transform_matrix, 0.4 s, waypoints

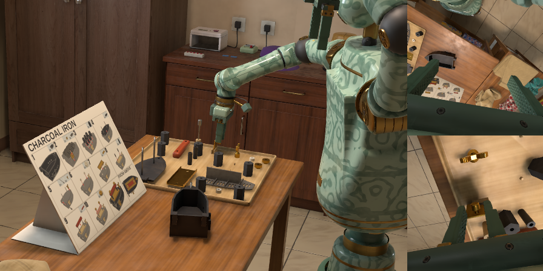R 413 -517 840, 6 0 -100, 28 96 2, 28. L 243 227 1352, 5 0 -100, -1 100 0, 110. Base. Camera 499 1714 1635, -1 -94 -33, -100 -1 6
right matrix: -0.959 0.278 0.061 0.413 0.278 0.961 -0.002 -0.517 -0.059 0.016 -0.998 0.840; gripper: 0.028
left matrix: -0.999 -0.006 0.045 0.243 -0.006 1.000 -0.005 0.227 -0.045 -0.005 -0.999 1.352; gripper: 0.110
base: 0.000 0.000 0.000

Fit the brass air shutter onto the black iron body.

right matrix: -0.959 0.277 0.062 0.413 0.278 0.961 -0.002 -0.517 -0.060 0.015 -0.998 0.822
base: 0.000 0.000 -0.001
